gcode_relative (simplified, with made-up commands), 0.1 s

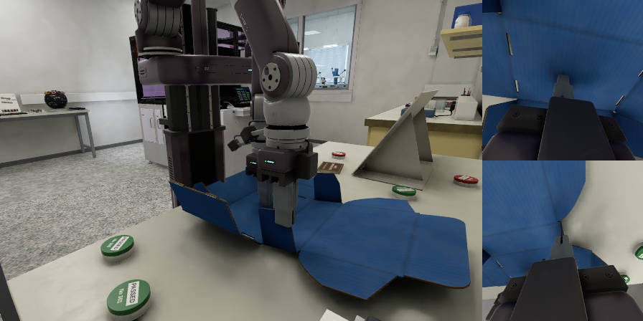R 550 -184 74, 2 0 -100, 25 -97 1, 2. L 386 -81 15, 0 1 -100, 23 -97 -1, 0. Base. Camera 809 -464 283, -77 57 -28, 59 80 -2

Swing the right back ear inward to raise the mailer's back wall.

T1 G91 G1 X-8.0 Y-2.3 Z3.1 A0.0 B0.0 C0.0 S3.0
